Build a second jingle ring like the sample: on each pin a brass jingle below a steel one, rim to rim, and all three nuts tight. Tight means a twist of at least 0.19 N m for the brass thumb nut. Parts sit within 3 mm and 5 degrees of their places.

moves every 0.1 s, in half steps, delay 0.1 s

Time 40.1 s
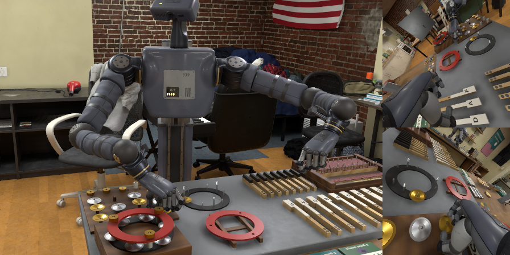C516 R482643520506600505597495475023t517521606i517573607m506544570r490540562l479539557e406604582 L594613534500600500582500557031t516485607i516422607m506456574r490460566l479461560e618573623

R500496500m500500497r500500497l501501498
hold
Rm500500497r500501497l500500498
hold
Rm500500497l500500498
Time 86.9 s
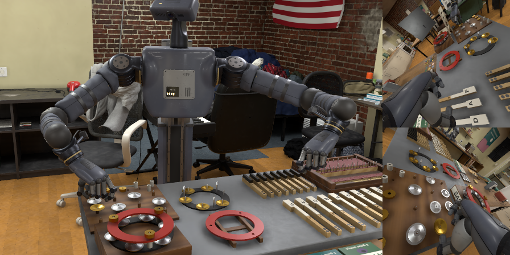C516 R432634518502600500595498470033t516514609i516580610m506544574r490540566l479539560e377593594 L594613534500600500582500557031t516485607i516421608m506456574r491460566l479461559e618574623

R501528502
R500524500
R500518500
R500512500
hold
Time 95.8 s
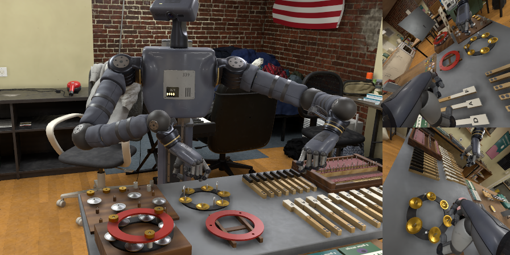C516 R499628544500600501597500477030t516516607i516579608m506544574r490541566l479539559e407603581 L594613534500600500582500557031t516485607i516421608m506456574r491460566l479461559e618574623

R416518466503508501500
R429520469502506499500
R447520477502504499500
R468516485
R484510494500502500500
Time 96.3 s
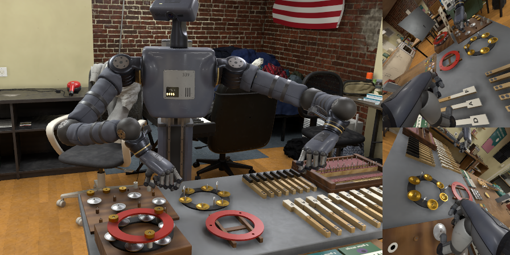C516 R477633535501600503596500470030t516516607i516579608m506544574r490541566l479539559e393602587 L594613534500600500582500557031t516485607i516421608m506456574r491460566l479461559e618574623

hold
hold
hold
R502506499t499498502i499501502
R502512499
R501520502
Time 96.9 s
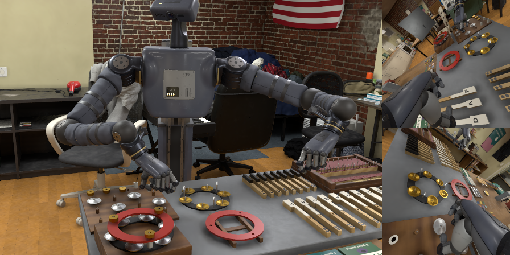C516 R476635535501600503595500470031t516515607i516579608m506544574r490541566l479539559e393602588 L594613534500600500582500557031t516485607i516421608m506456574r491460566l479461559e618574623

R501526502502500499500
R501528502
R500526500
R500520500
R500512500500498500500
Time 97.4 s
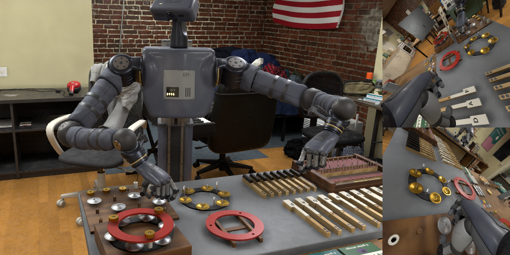C516 R477641535501600504595500470033t515514609i515580610m506544574r490541566l479539559e393604589 L594613534500600500582500557031t516485607i516421608m506456574r491460566l479461559e618574623

hold
hold
hold
Rt501505497i501495498
hold
R498498501
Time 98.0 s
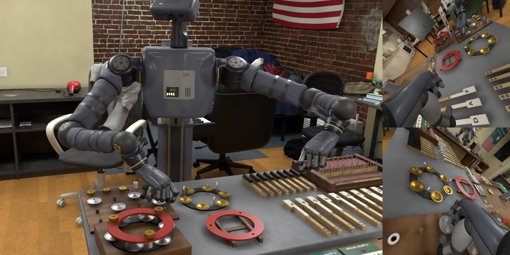C516 R477643535501600504596500471027t516517607i516576608m506544574r490541566l479539559e394605590 L594613534500600500582500557031t516485607i516421608m506456574r491460566l479461559e618574623

Rt501505500i501495500
Rt501504500i501495500
hold
Rt500499500i500498499
Rt499501499i500496498m500500498r500500498l500500498
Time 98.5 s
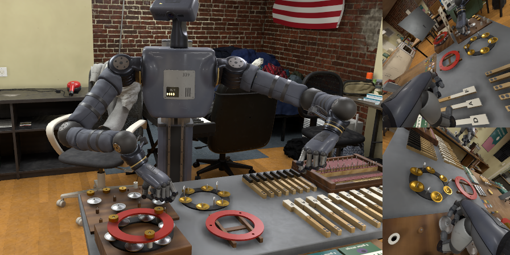C516 R477642535501600504596500470023t517521606i517573608m506544574r490541566l479539559e394605590 L594613534500600500582500557031t516485607i516421608m506456574r491460566l479461559e618574623

Rm500500497r500500497
Rt500503499i501496499m500500497l501500497
R500498500m500500497r500500497
R500496500m500500497r500500497l501501498
Rm500500497l500500498
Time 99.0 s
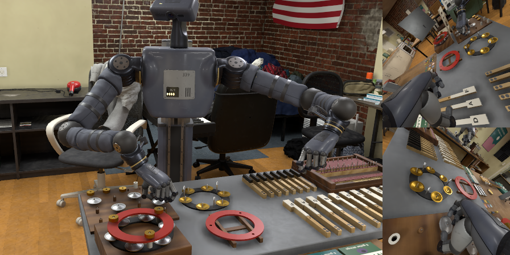C516 R477642535501600504596500470022t516521606i517572608m506544570r490540562l479539556e394605590 L594613534500600500582500557031t516485607i516421608m506456574r491460566l479461559e618574623

Rm500500497r500500497l500501498
hold
Rm500501498r500501498l500501499
hold
R500492500
R500480500
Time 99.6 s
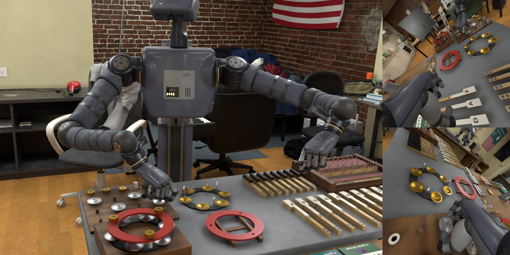C516 R477642535501600504596500470023t516521606i517573608m506544566r490541559l478540553e394605589 L594613534500600500582500557031t516485607i516421608m506456574r491460566l479461559e618574623

R503466503500502500500
R511452506500504500500
R530452514496510502500
R551466524493516503500
R567488530491522504500
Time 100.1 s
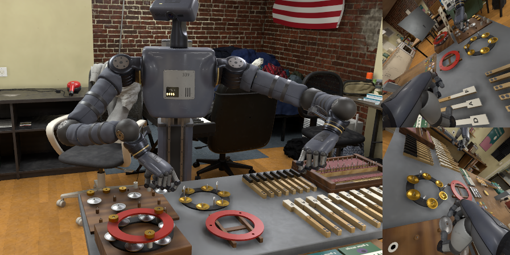C516 R480632536501600502594500467023t516521606i517573608m506545565r490541559l478540553e394602587 L594613534500600500582500557031t516485607i516421608m506456574r491460566l479461559e618574623

R574506532488524503500
R564524529488520503500
R544536523490514502500
R523536512494508500500
R509530505
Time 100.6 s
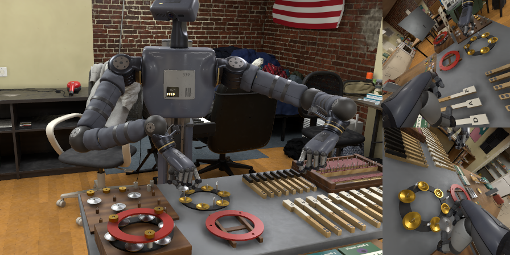C516 R496635543497600493587499450023t516521606i517573608m506545565r490541559l478540553e405609587 L594613534500600500582500557031t516485607i516421608m506456574r491460566l479461559e618574623

R500520500
hold
hold
R500500500
hold
hold
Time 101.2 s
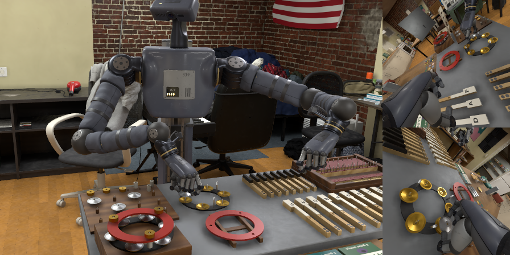C516 R497640544498600492586498449023t516521606i517573608m506545565r490541559l478540553e406611589 L594613534500600500582500557031t516485607i516421608m506456574r491460566l479461559e618574623

hold
R500502500
R501504502
R501506502498498501500
R502508499
R500514500
R500516500
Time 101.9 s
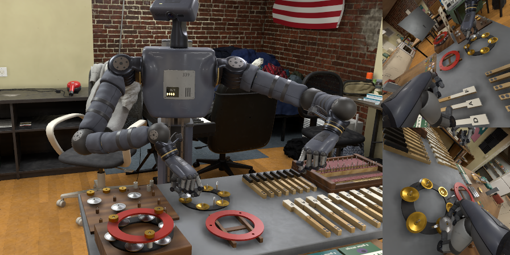C516 R498642544497600491586498450023t516521606i517573608m506545565r490541559l478540553e406612590 L594613534500600500582500557031t516485607i516421608m506456574r491460566l479461559e618574623

R500514500
R500510500
R500506500
hold
hold
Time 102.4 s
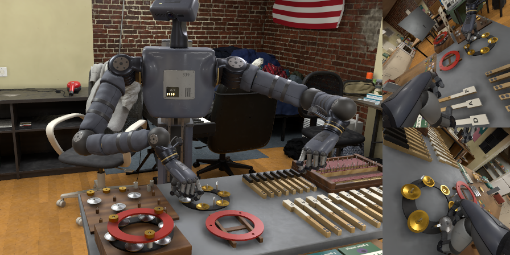C516 R498645544497600491586498450023t516521606i517573608m506545565r490541559l478540553e406612590 L594613534500600500582500557031t516485607i516421608m506456574r491460566l479461559e618574623

hold
Rt500501500i500498500
Rt501500500i500499500
Rt500498500i500502500
Rt499497500i500503500
Rt498496501i500505500
Rt499496501i499504500
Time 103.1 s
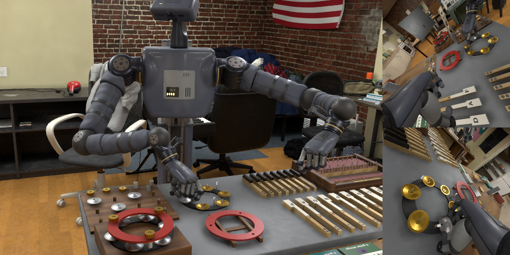C516 R498645544497600491586498450025t516519606i517574608m506545565r490541559l478540553e406612590 L594613534500600500582500557031t516485607i516421608m506456574r491460566l479461559e618574623

Rm500500502r500500502l500500501
Rm500499505r500500503l501498503
Rm500500506r500500504
Rm500499505r500500503l501498503
R498494501m500500504l500500502
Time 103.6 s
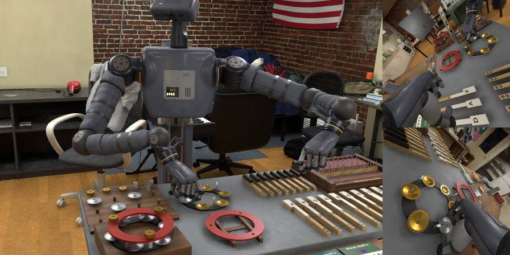C516 R498645544497600491586498450031t516515607i516578608m506544570r490541562l479539556e406612590 L594613534500600500582500557031t516485607i516421608m506456574r491460566l479461559e618574623

R498482501r500500502
R498462501r500500502l500500501
R494444500l500500502
R476440499503496501500r500499502
R452450499506492500500l500501501
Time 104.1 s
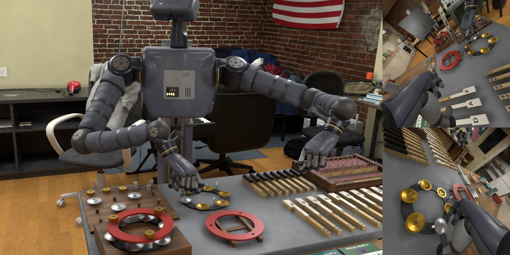C516 R497637544497600491586498450031t516515607i516578608m506544574r490541565l479538559e405610588 L594613534500600500582500557031t516485607i516421608m506456574r491460566l479461559e618574623

R428466498510488498500
R407484500512486497500
R398496500507484497500
R396506500504484498500
R402514500502486499500
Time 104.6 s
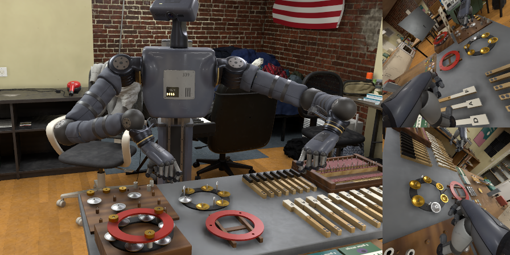C516 R474629544500600498592499461031t516515607i516578608m506544574r490540566l478539560e384600594 L594613534500600500582500557031t516485607i516421608m506456574r491460566l479461559e618574623

R416520501501488497500
R436520499499490498500
R461518499500494500500
R481512501500496500500
R494506500
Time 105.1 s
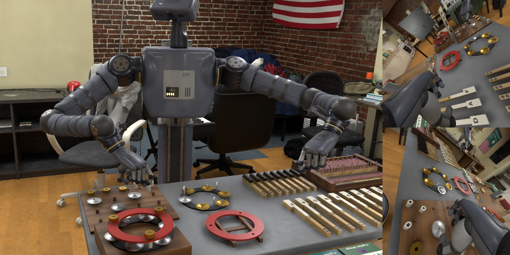C516 R456634544501600498595498469031t516515607i516578608m506544574r490540566l478539560e374597602 L594613534500600500582500557031t516485607i516421608m506456574r491460566l479461559e618574623

hold
hold
hold
R500504500t500499502i499502502
R500510500
R503520501502500499500t500499501
